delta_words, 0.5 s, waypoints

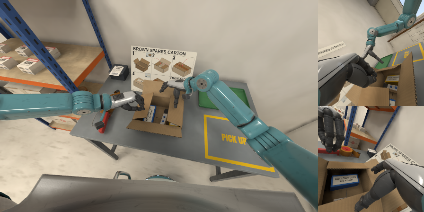R 49 461 389, -27 96 -7, -58 -11 80, 96, tips 15 -12 123, 21 105 124, 4 106 125. L -81 432 304, 50 85 13, -74 50 -45, 0, tips 14 -42 123, 22 -51 125, 4 -50 125. Base. Head 3 54. Camera 644, 0 81 59, 100 0 0

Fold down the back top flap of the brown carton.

R left 9 away 6 tipaway 2 ccw 10 tipright 3t500500500i500501499m500500500 L right 2 down 1 near 27 tipaway 10 cw 10t499498500i500502499m500500500 B500500500
